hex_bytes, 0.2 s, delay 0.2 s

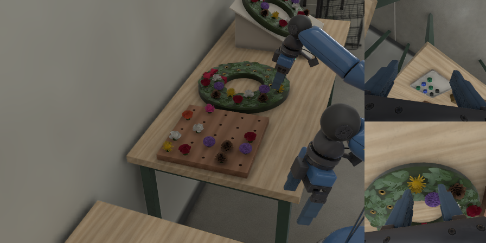R 284 799 1320, -23 97 11, -43 0 -90, 46. L 209 730 683, -30 95 -2, 8 0 -100, 94. Base. Camera 1618, -4 58 81, 100 7 0

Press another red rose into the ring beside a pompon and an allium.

7E4A6E7F97E47C97BA838800800800800800800000800800800
